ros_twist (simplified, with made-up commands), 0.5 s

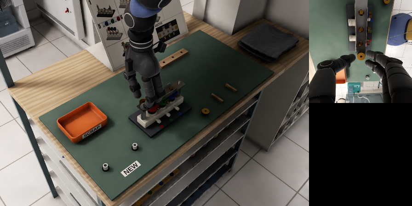R 734 61 139, -5 1 -100, -99 15 5, 27, tips 0 -25 176, 15 24 178, -15 24 178. Base. Camera 298 534 785, 44 -54 -72, -75 -66 4

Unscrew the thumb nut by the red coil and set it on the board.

twist: {linear: {x: -0.002, y: -0.003, z: 0.001}, angular: {x: 0.01, y: -0.01, z: -1.82}}
gripper: {position: 0.028}
thumb: {thumb_x: 0.000, thumb_y: 0.000, thumb_z: 0.000}
index: {index_x: 0.000, index_y: 0.000, index_z: 0.000}
middle: {middle_x: 0.000, middle_y: 0.000, middle_z: 0.000}
cmd_vel: {linear: {x: 0.000, y: 0.000}, angular: {z: 0.000}}
